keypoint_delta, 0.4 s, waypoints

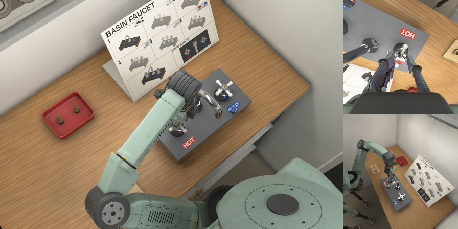R 79 1176 464, 0 100 0, -46 0 -89, 31. Base. Camera 1328, 4 92 38, 100 -5 0

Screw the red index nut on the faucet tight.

R500500501458500500544499497 B499500500
